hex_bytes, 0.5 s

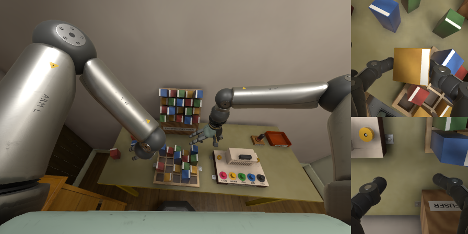R 188 596 337, 0 100 0, -100 0 1, 60, tips 0 -40 145, 23 102 129, 0 38 146, -23 102 129. L -155 580 288, -22 87 43, 89 0 46, 34, tips 0 27 144, 23 -78 145, 0 -25 146, -23 -78 145. Base. Camera 767, 0 75 66, 100 0 0

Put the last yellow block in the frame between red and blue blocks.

7FF80180180080080084D8008008008008008008008008008008008006DB9D07605BE807BF3D95800800800800800800800800800800800800800800800
